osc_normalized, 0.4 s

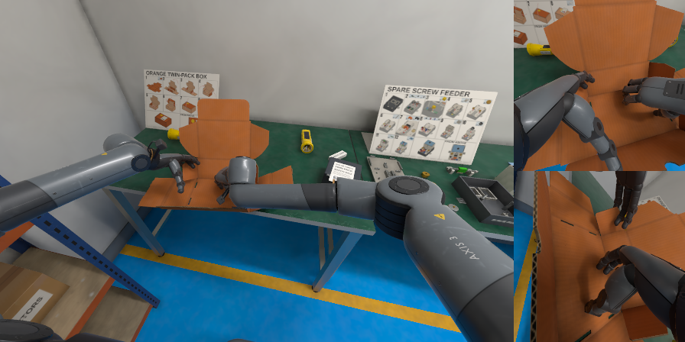R 576 184 820, 19 -10 -98, 59 81 3, 70, tips 15 2 123, 27 89 124, 6 89 125, -16 90 121. L 552 310 887, -10 -55 -83, -96 -17 23, 96, tips 17 37 107, 32 -130 106, 6 -130 108, -21 -134 101. Base. Head 9 43. Camera 129 12 1354, 72 12 -68, 16 -99 0

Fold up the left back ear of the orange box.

[0.000, 0.000, 0.000, 0.000, 0.000, 0.000, -0.40, 0.000, -0.007, 0.002, 0.000, 0.007, -0.002, 0.000, 0.000, 0.000, 0.000, 0.000, 0.000, -0.135, -0.022, -0.070, 0.008, -0.083, -0.030, -0.99, 0.000, 0.000, 0.000, 0.000, 0.000, 0.000, 0.000, -0.006, -0.005, 0.001, 0.020, 0.013, 0.000, 0.000, 0.000, 0.000, 0.000]
